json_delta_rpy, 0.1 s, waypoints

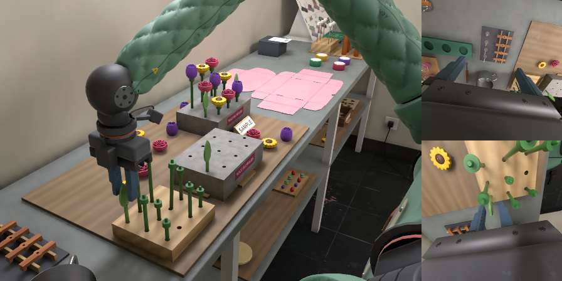R 601 200 115, 0 0 -100, -100 -8 0, 28. L 766 418 280, 0 0 -100, 0 -100 0, 110. Camera 102 621 565, 51 -72 -47, -82 -58 0

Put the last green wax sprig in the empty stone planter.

{"right": {"position": {"x": 0.4, "y": 0.3, "z": 0.4}, "rotation": {"roll": 0.1, "pitch": 0.1, "yaw": 0.5}, "grip": 0.00}, "left": {"position": {"x": 0.1, "y": 0.2, "z": -0.3}}}
